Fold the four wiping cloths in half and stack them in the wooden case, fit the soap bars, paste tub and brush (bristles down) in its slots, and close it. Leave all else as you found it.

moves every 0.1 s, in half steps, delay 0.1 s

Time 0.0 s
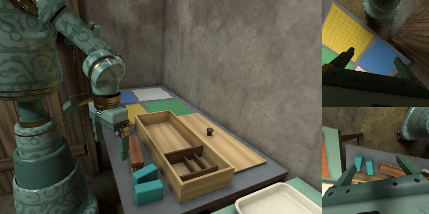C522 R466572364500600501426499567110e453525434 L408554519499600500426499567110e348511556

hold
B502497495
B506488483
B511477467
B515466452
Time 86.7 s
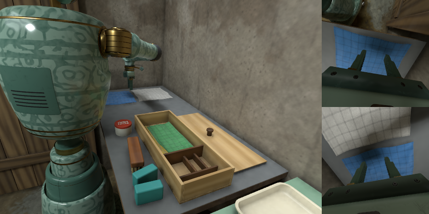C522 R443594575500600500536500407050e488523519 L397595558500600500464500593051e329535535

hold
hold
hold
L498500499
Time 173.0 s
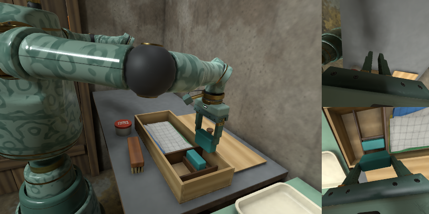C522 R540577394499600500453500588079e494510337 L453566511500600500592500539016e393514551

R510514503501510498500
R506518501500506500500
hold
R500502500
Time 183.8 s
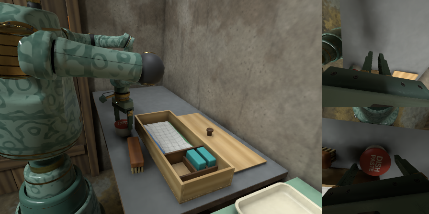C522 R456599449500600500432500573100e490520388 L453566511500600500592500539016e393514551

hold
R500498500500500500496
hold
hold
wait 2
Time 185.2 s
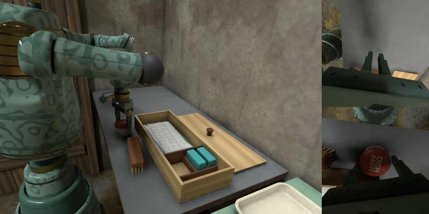C522 R456599449500600500432500573081e490520388 L453566511500600500592500539016e393514551

R500500500500500500496
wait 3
R500500500500500500496
hold
hold
R500490500
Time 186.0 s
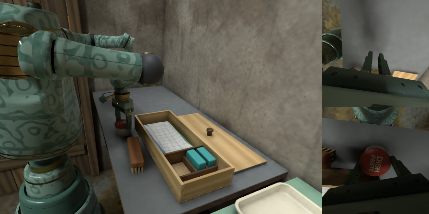C522 R456599449500600500432500573079e490520388 L453566511500600500592500539016e393514551

R498480499
R498470499
R498468499
R500464500
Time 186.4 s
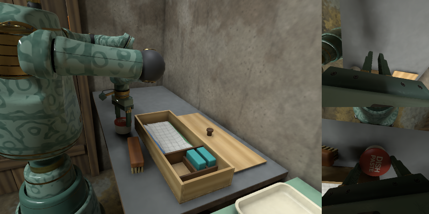C522 R456595448500600500432500573079e490518388 L453566511500600500592500539016e393514551

R500464500e505480496
R502464497500502500500e504482493
R504464493
R509458489500504500500
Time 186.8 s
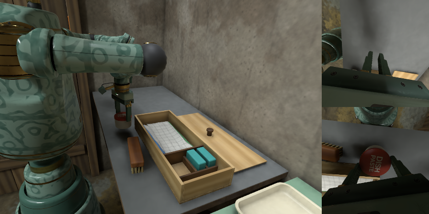C522 R457588448500600500432500574079e491514387 L453566511500600500592500539016e393514551

R513456482500504500500
R519458476500504500500
R523462472500504500500
R526470471500504500500
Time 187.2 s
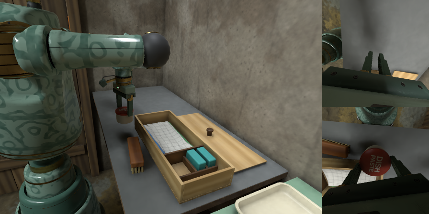C522 R460579444500600500434500575079e493507383 L453566511500600500592500539016e393514551

R525480468500504500500
R527488469500504500500
R528492468500504500500
R529494466500506500500
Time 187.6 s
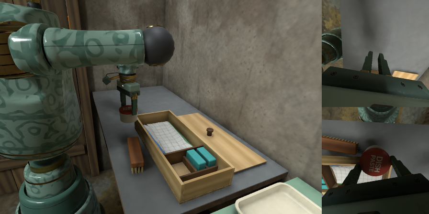C522 R466576438500600500437500577079e495503374 L453566511500600500592500539016e393514551

R530496464500506500500
R534496462498506499500
R535496460498506499500
R536496458500506500500
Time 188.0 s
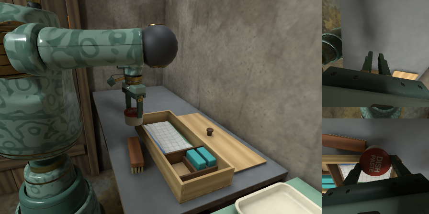C522 R473575430500600500440500580079e496502365 L453566511500600500592500539016e393514551

R536496458500504500500
R539496458500506500500
R539496458500506500500e496508447
R540498456500506500500
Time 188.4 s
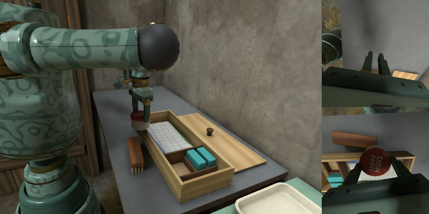C522 R481575422500600500443500582079e496502354 L453566511500600500592500539016e393514551

R540498456498506499500
R541496457498506499500
R540496456500506500500
R540496456
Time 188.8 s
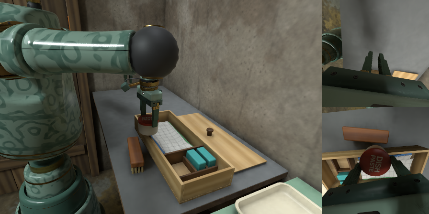C522 R490575413500600500447500585079e495504343 L453566511500600500592500539016e393514551

R537498457500504500500
R536498458498506499500
R536498458498506499500
R538496459500506500500
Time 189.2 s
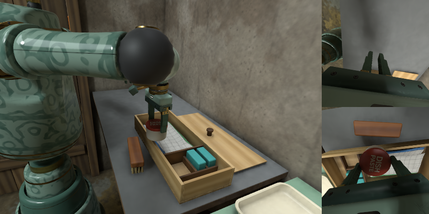C522 R498575404500600500450500586079e492504334 L453566511500600500592500539016e393514551

R535496460500504500500
R532498461500504500500
R530498464499504497500
R530500464499506497500
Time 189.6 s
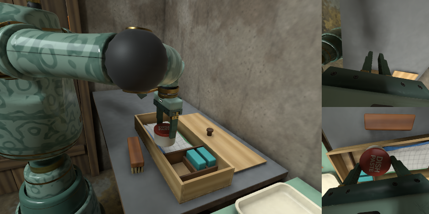C522 R505575396500600500453500588079e490505326 L453566511500600500592500539016e393514551

R530500464
R527502465500504500500
R526504467500504500500
R522504471500504500500
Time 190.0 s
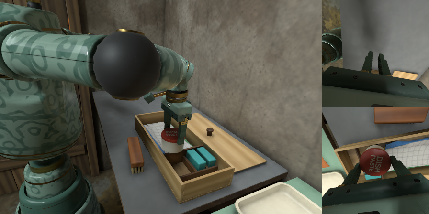C522 R512575388500600500456500590079e487506321 L453566511500600500592500539016e393514551

R520504474
R514506480500502500500
R512508484500504500500
R509512489
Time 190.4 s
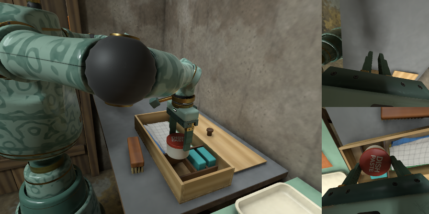C522 R516577384500600500457500590079e486507319 L453566511500600500592500539016e393514551

R505516491500502500500
R502512497
hold
hold
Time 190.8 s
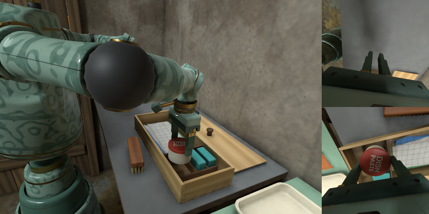C522 R517580382500600500459500591079e485508318 L453566511500600500592500539016e393514551

hold
R498502499
R498506499
R498512499
R500516500
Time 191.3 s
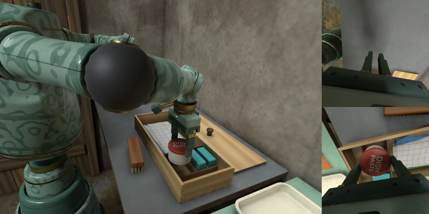C522 R517581382500600500459500591079e485509318 L453566511500600500592500539016e393514551

R500518500
R500516500
R497516501
R497516501
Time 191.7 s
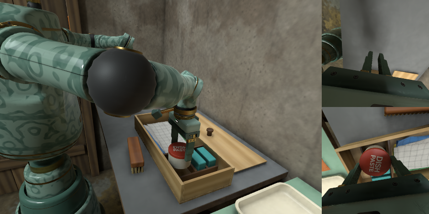C522 R517585382500600500459500591079e486511319 L453566511500600500592500539016e393514551

R498514499
R500510500
R498506499
hold
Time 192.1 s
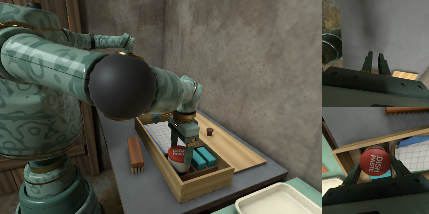C522 R517588382500600500459500591079e486512319 L453566511500600500592500539016e393514551

hold
R500496500
hold
R500502500
R500506500
R498510499
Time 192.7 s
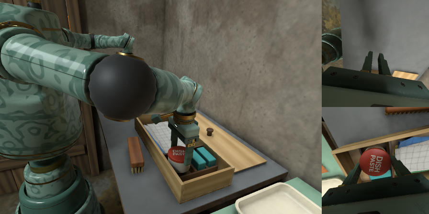C522 R517589382500600500459500591079e486513319 L453566511500600500592500539016e393514551

R497512501
R497512501
R498508499
R500504500
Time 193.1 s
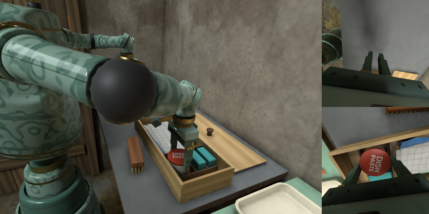C522 R517592382500600500459500591079e486514320 L453566511500600500592500539016e393514551

R500500500
hold
hold
R498498499500500500513
hold
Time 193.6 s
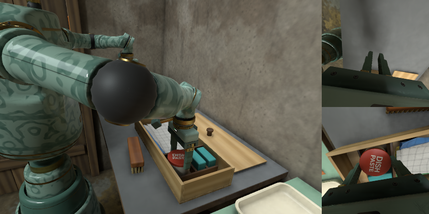C522 R517593382500600500459500591079e486515320 L453566511500600500592500539016e393514551

hold
hold
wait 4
R500488500
R500476500
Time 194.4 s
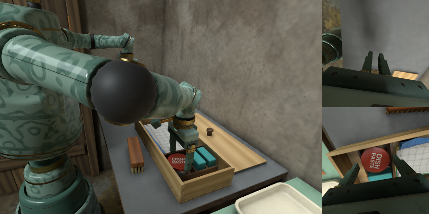C522 R517592382500600500459500591092e486515320 L453566511500600500592500539016e393514551

R500466500
R497464501
R500466500
R500472500
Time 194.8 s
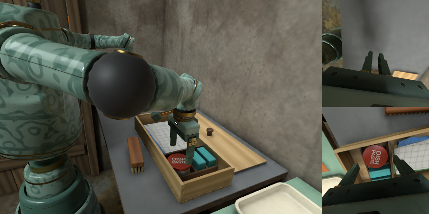C522 R517586382500600500458500591092e486512319 L453566511500600500592500539016e393514551

R500482500
hold
hold
hold
R493500500501494498496
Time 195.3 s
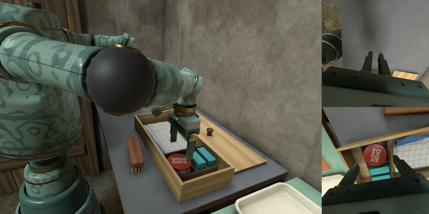C522 R517583382500600500459500591092e485510318 L453566511500600500592500539016e393514551

R488500500501488498500
R484500500503484499496
R483500502503480499500
R481502501504476498496
